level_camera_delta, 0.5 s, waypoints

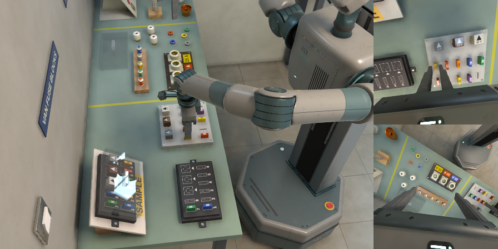R -83 875 1328, 0 100 0, 46 0 -89, 128. L -3 1111 876, 0 100 0, -11 0 99, 22. Camera 1174, 0 77 63, 100 1 0

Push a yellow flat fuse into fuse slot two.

R500500500500500500500 L500526500
